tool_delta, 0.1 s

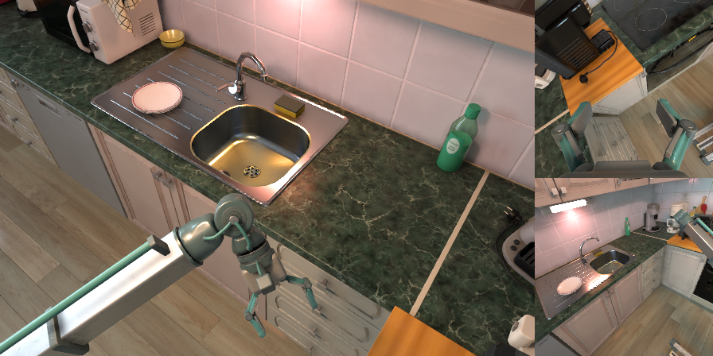R 39 741 309, 44 70 -56, -89 24 -39, 96. Base. Camera 959, 0 74 67, 100 0 0

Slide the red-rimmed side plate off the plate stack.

R499499500500500500500 B549500500
